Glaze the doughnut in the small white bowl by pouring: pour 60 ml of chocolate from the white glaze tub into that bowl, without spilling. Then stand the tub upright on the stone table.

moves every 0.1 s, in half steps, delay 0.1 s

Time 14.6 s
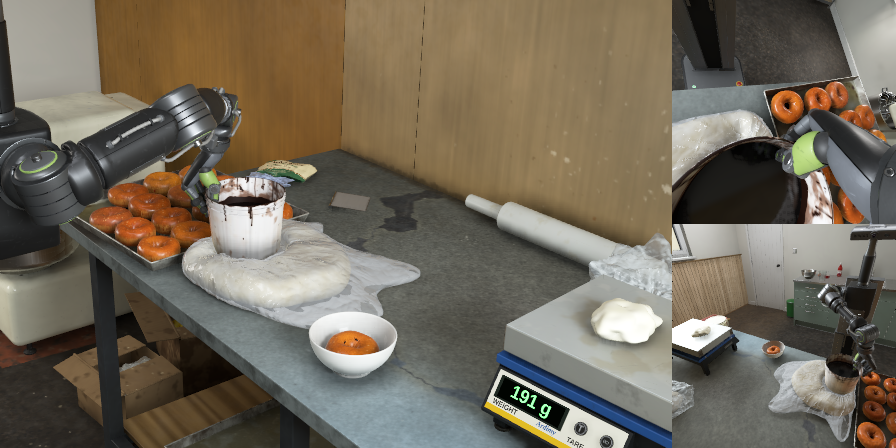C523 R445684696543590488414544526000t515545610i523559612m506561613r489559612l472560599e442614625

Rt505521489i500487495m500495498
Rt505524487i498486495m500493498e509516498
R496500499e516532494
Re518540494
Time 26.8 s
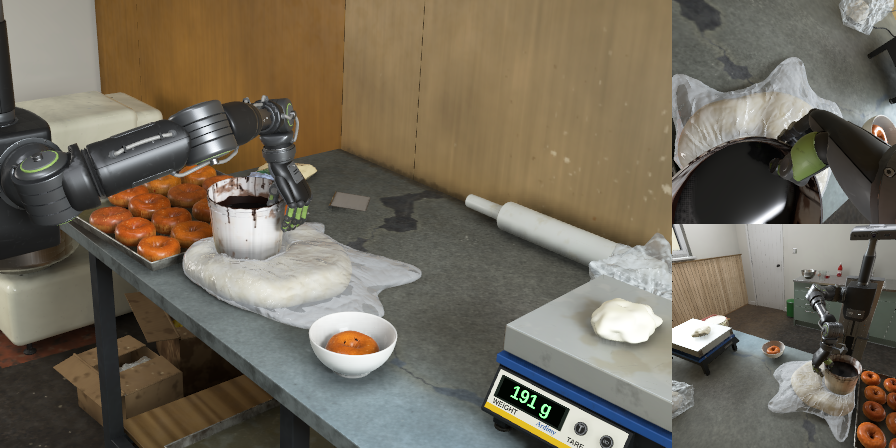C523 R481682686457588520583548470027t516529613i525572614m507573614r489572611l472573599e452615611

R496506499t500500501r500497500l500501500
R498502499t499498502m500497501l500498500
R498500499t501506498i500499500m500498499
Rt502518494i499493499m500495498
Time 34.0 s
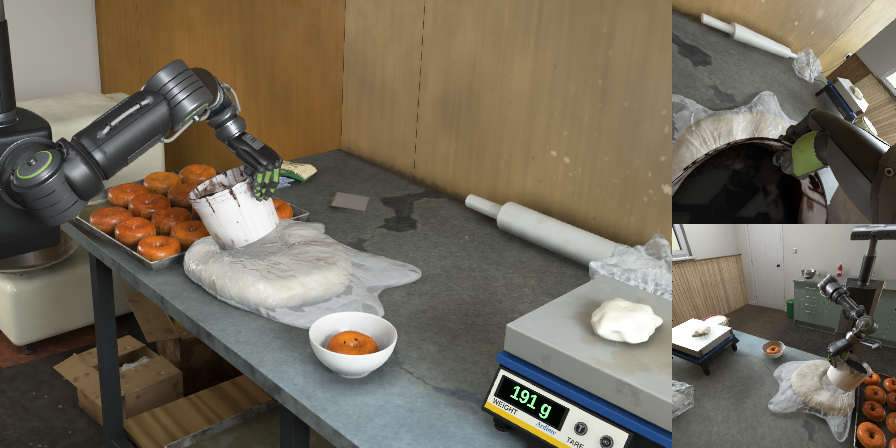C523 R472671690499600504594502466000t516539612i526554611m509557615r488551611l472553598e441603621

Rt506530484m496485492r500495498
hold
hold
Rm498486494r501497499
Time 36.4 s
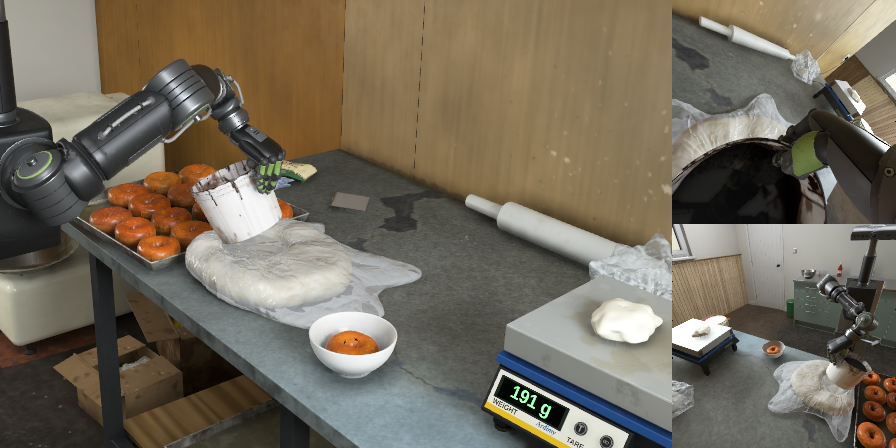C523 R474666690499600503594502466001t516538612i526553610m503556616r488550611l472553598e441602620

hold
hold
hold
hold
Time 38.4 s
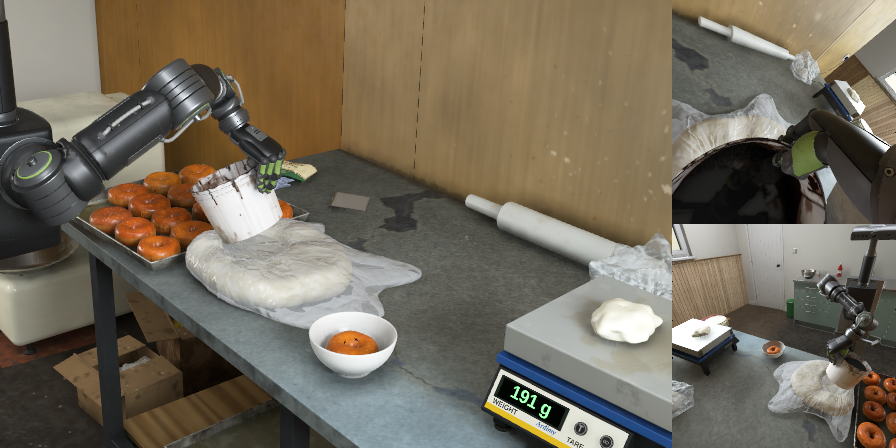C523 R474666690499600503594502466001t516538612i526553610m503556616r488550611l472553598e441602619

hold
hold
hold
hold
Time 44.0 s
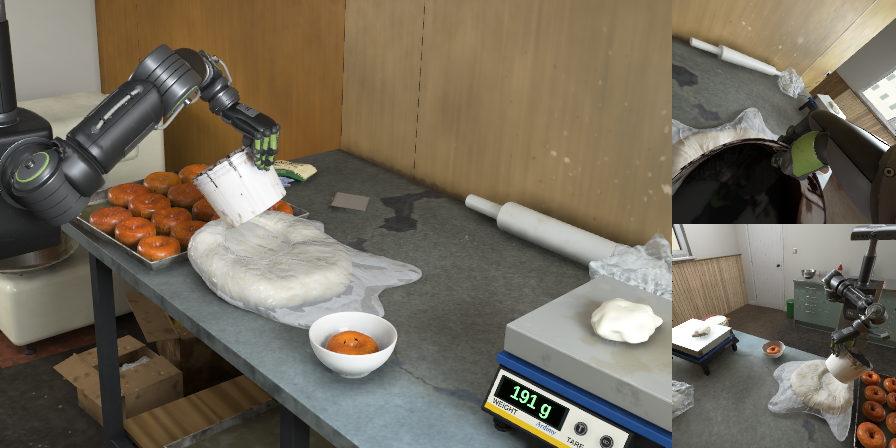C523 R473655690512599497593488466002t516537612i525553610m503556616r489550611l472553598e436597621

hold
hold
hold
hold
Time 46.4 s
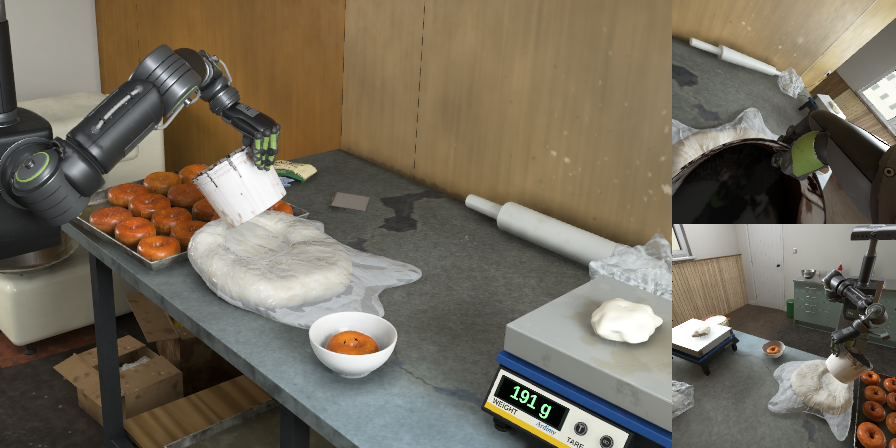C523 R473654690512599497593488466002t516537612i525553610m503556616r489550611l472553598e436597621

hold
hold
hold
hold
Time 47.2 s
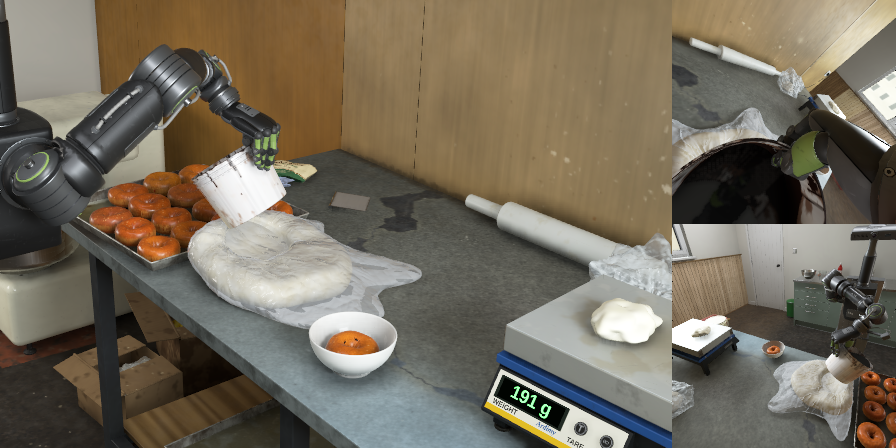C523 R473654690512599497593488466002t516537612i525553610m503556616r489550611l472553598e436597621

hold
hold
hold
hold
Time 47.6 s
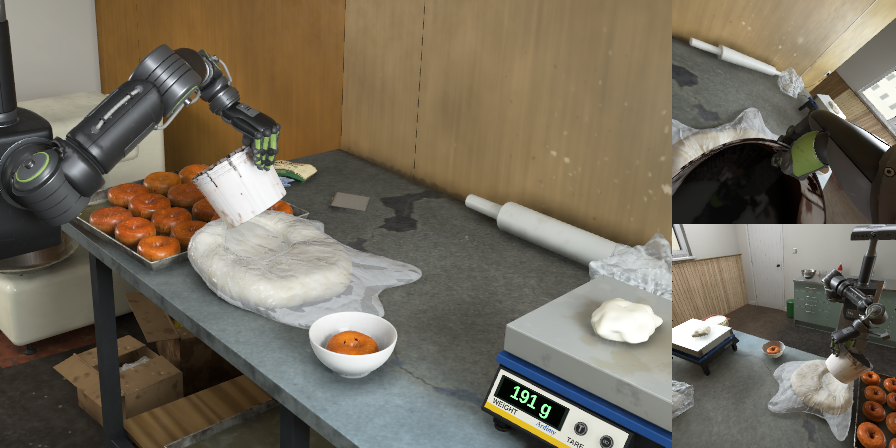C523 R473654690512599497593488466002t516537612i525553610m503556616r489550611l472553598e436597621

hold
hold
hold
hold
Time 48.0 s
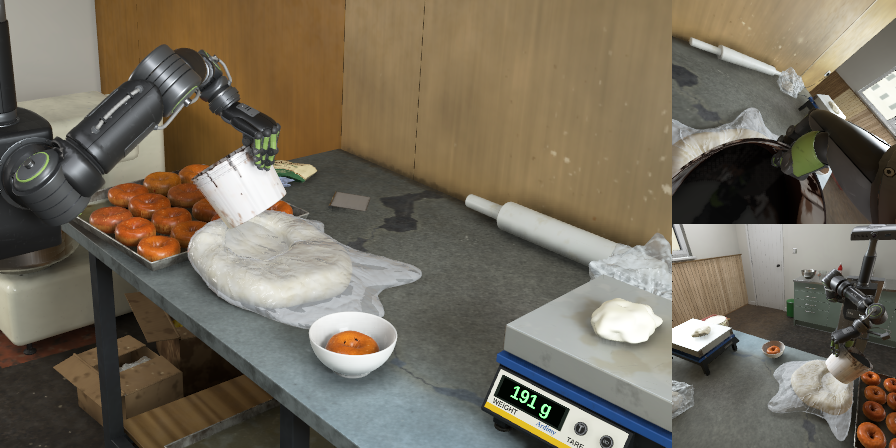C523 R473654690512599497593488466002t516537612i525553610m503556616r489550611l472553598e436597621

hold
hold
hold
hold
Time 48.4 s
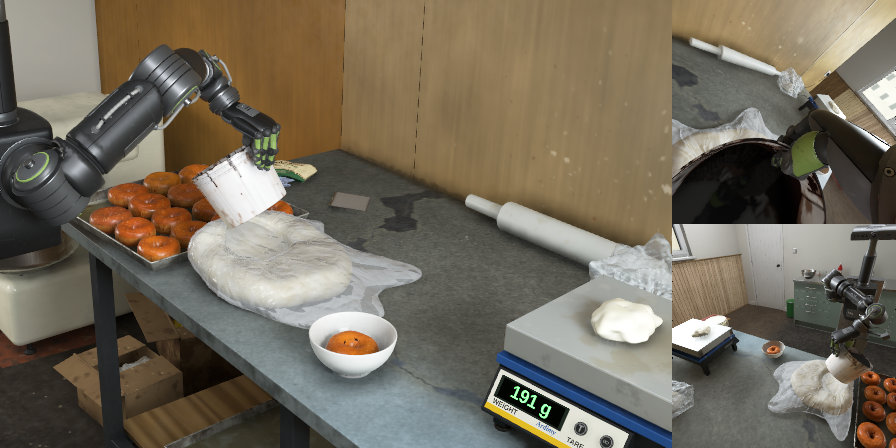C523 R473654690512599497593488466002t516537612i525553610m503556616r489550611l472553598e436597621

hold
hold
hold
hold
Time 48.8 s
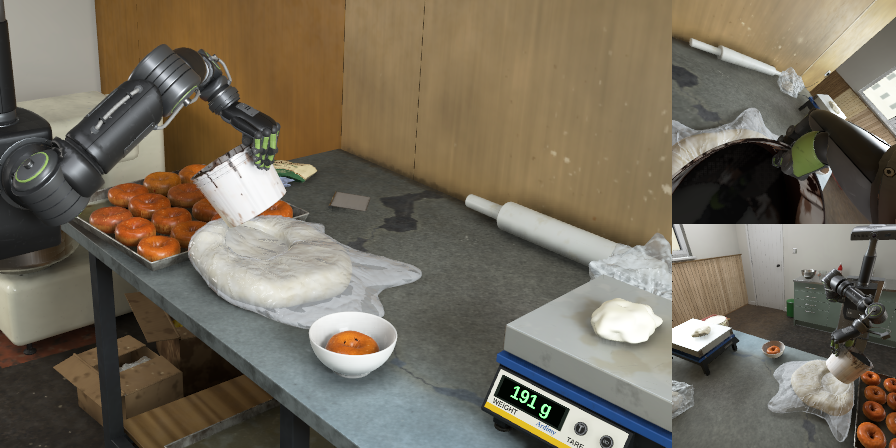C523 R473654690512599498593488466001t516537612i525553610m503556616r489550610l472553598e436597621

hold
hold
hold
hold
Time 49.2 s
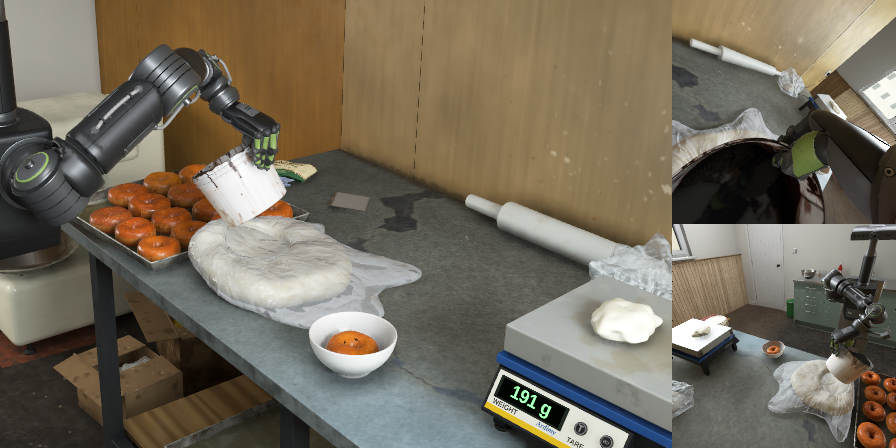C523 R473654690512599498593488466001t516537612i525553610m503556616r489550610l472553598e436597621

hold
R502478494
R506474493504502507500
R511468490
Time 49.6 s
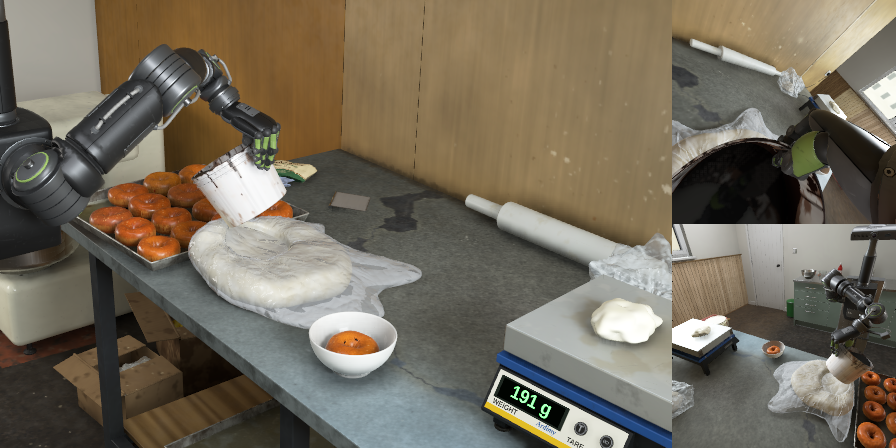C523 R473654690512599498593488466001t516537612i525553610m503556616r489550610l472553598e436597621

R517462490506502510500
R520458487505502512500
R520456487505502512500
R520456487505502512500
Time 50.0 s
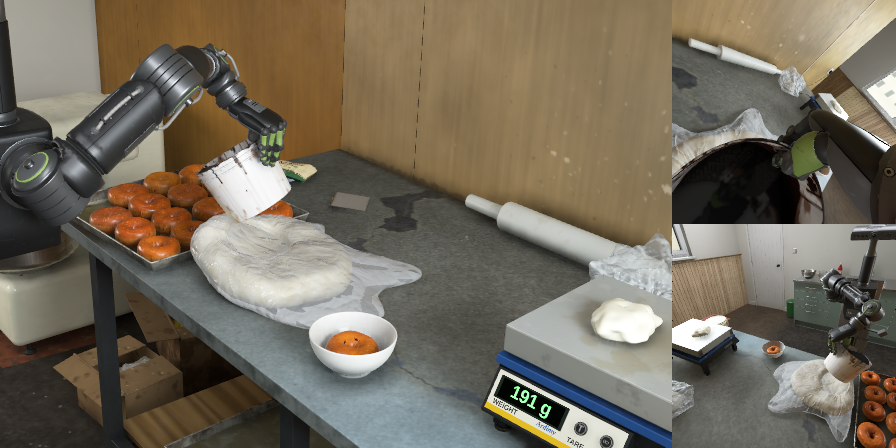C523 R476651689509600499594492466002t516537612i525553610m503556616r489550610l472553598e437597620

R518456488
R516458488506502510500
hold
hold
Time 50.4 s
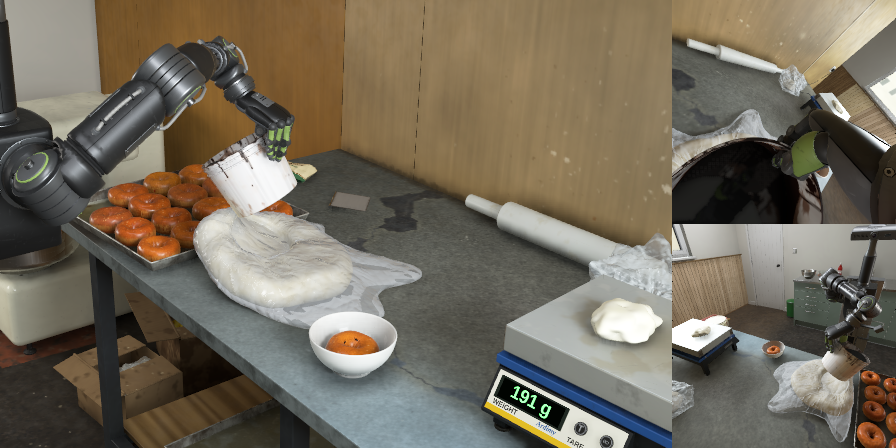C523 R479649688506600500594494466002t516537612i525553610m503556616r489549610l472553598e438596618

R502472494
hold
hold
hold
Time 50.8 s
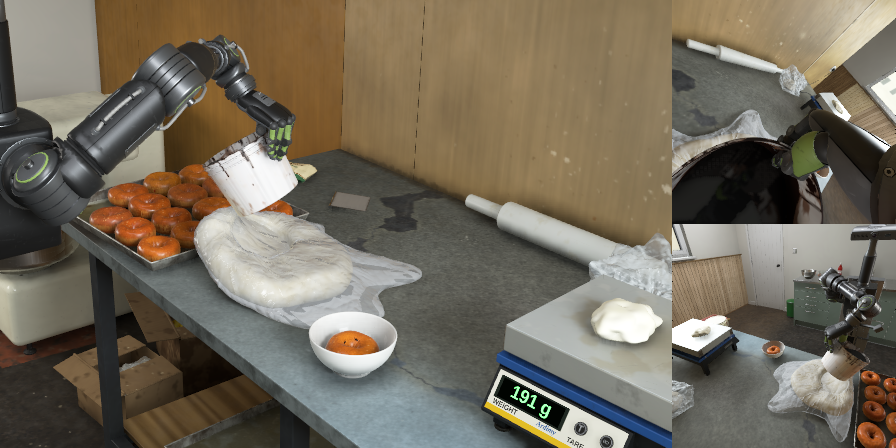C523 R479648688506600501594495465002t516536612i525553610m503556616r489549610l472553598e438596618

hold
hold
hold
hold
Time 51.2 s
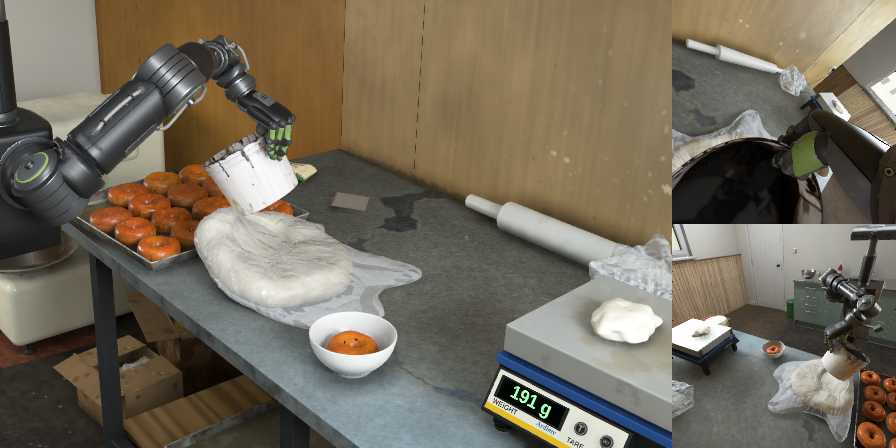C523 R479648688506600501594495465002t516536612i525553610m503556616r489549610l472553598e438596618

hold
hold
R504468493
R506462491
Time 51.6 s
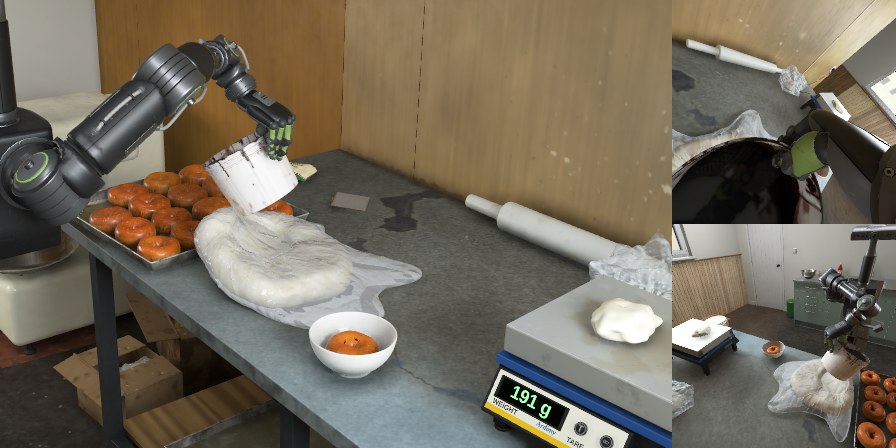C523 R479648688506600501594495465002t516536612i525553610m503556616r489549610l472553598e438596618

R511456488
R514452487504500509500
R516448488e512506493
R516448488e510506494
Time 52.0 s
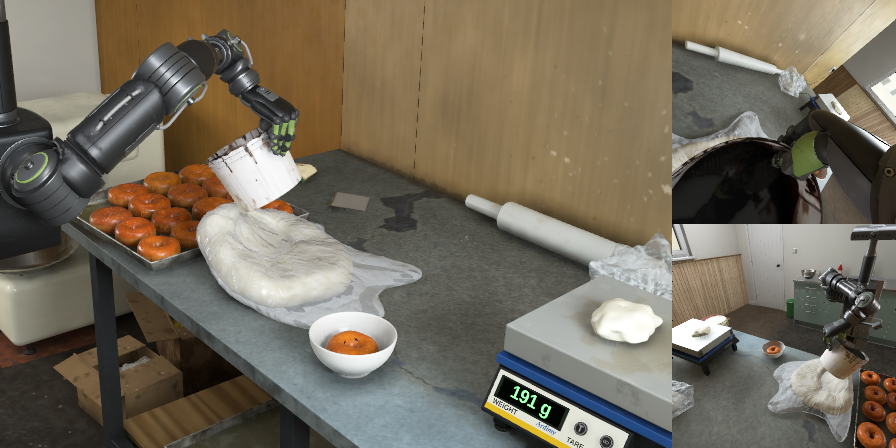C523 R481645687505600500594495466002t516536612i526553610m503556616r489549610l472553598e438595617

R514450487506502508500e505502495
R514448487506502510500e501498498
R511448488e500498500
R509452488e498498501
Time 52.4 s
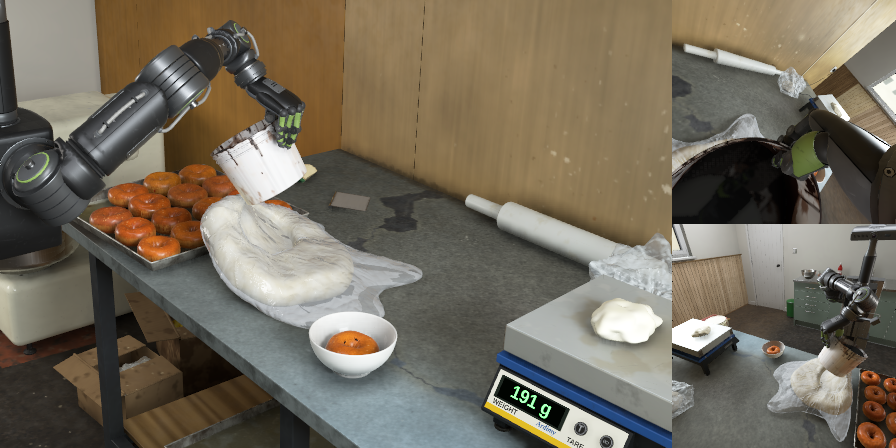C523 R484642687504600501594497466002t516536612i526554610m503556616r489549610l472553598e439596616

R505458489e498500501
Re499500502
hold
hold
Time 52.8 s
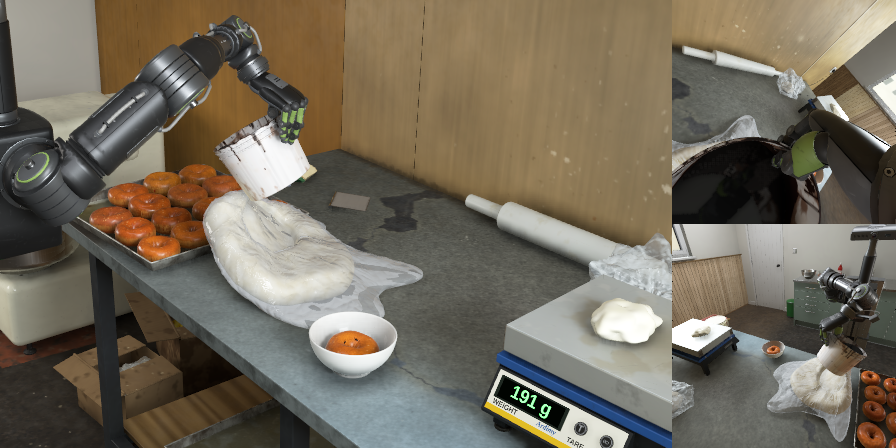C523 R485639686504600501594497466002t516536612i526554611m503556616r489549610l472553598e439596616

hold
hold
hold
hold
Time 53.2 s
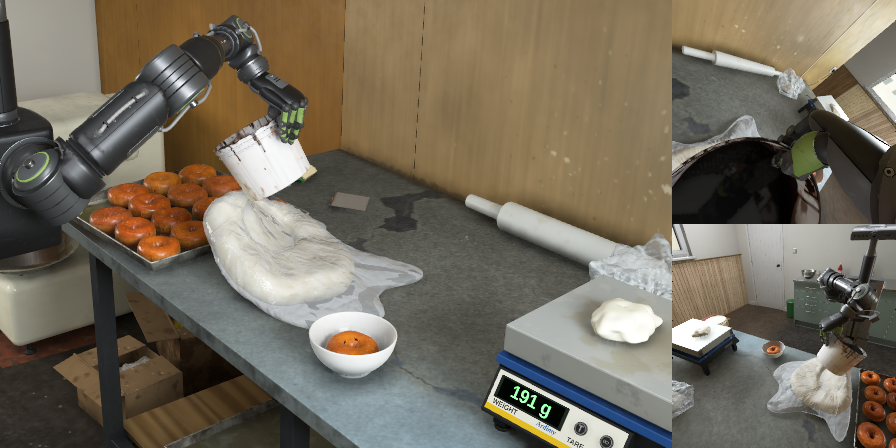C523 R485639686504600501594497466002t516536612i526554611m503556616r489549610l472553598e439596616

hold
hold
R503464490
R505458489
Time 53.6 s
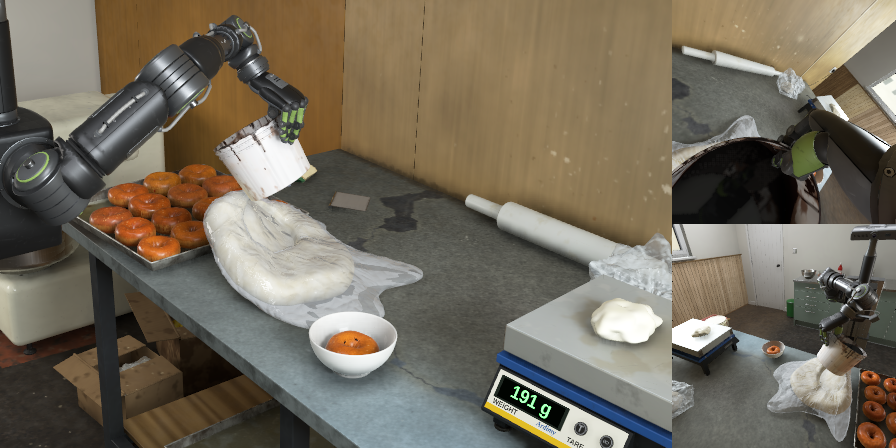C523 R485639686504600501594497466002t516536612i526554611m503556616r489549610l472553598e439596616

R509452488506502510500
R510450486
R510448486506502510500
R510446486506502510500
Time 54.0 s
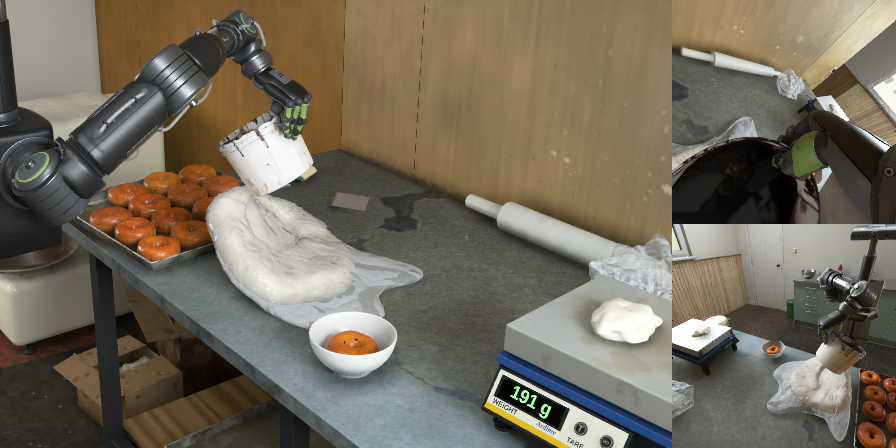C523 R486637686503600501594498466003t516536612i526554611m503556616r489549610l472553598e439596616

R510446486505502512500
R510446486
R507450487
R505452487506502510500
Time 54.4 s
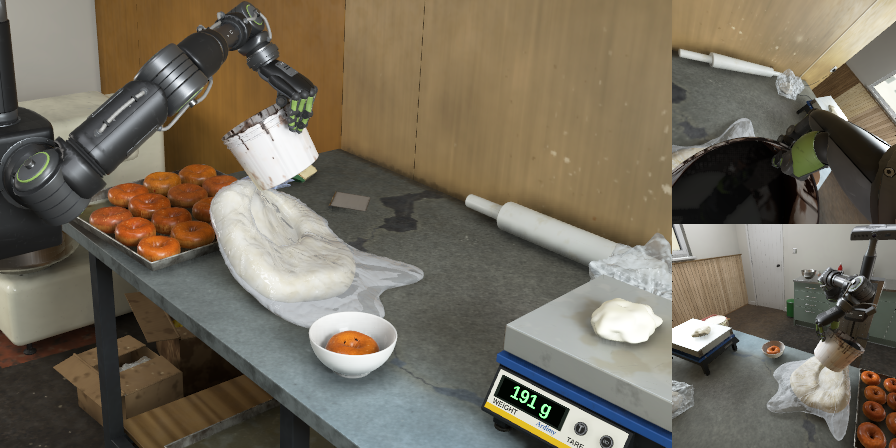C523 R489633685502600501594499466003t516536612i526555611m503556616r489549610l472553598e439596617

hold
R497460487
hold
hold
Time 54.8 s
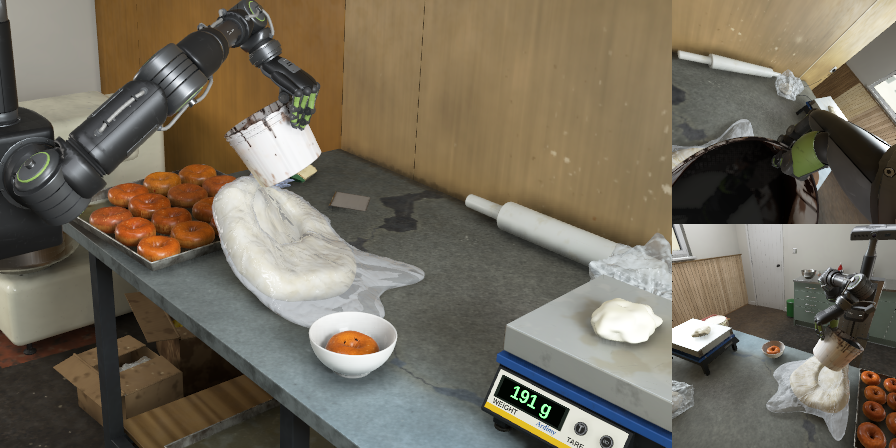C523 R490631685501600501594499466003t516536612i526555611m503557616r489549610l472553598e438596617

hold
hold
hold
hold
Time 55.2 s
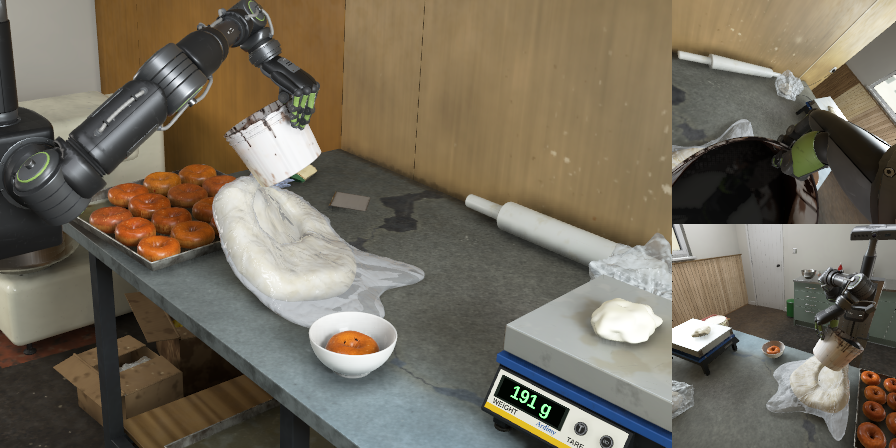C523 R490631685501600501594499466003t516536612i526555611m503557616r489549610l472553598e438595617

hold
hold
R499460487
R504456486507502512500
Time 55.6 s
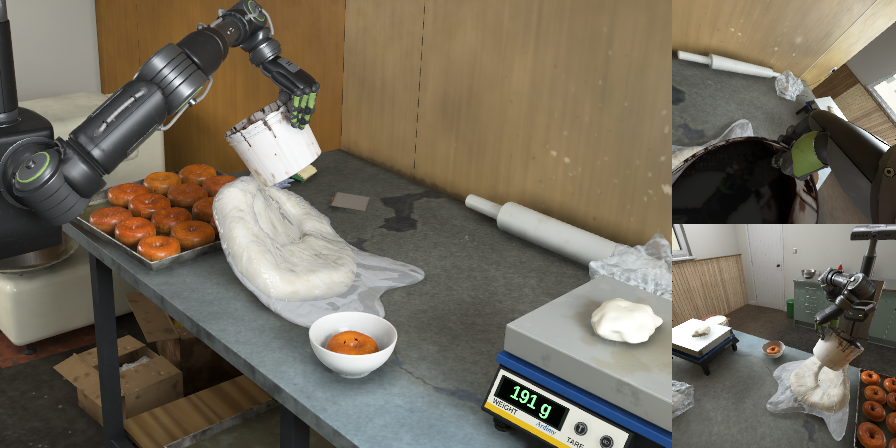C523 R490631685501600501594499466003t516536612i526555611m503557616r489549610l472553598e438595617

R506450483509502513500
R507448481509502513500
R507444481509502513500
R505444481509500515500
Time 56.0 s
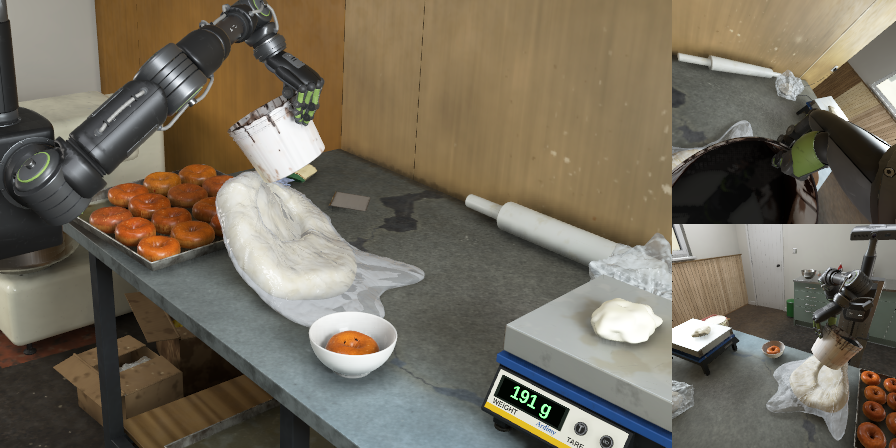C523 R492628684500600503594501465004t516536612i526555611m503557616r489549610l472553598e438596617

R503446482
R489478495501500498500
hold
hold
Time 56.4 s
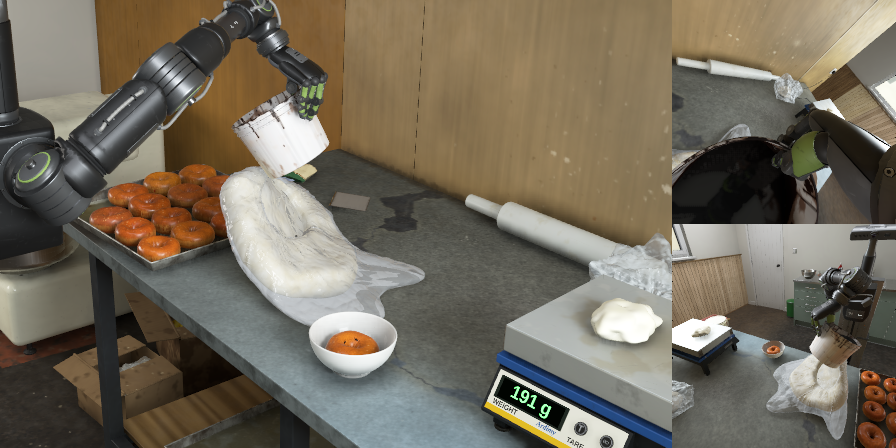C523 R493627685503600502594497467003t516536612i526555611m503557616r489549610l472553598e437595618

hold
hold
hold
R495468486
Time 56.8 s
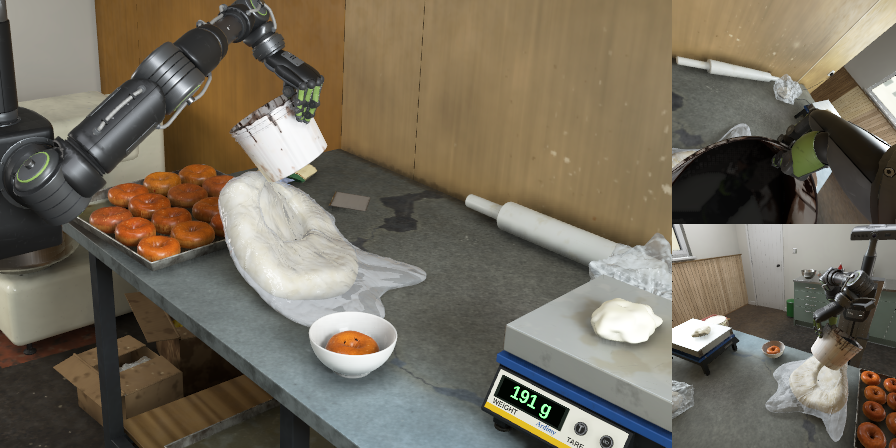C523 R492628685503600501594497466003t516536612i526555611m503557616r489549610l472553598e437595618

hold
hold
hold
hold
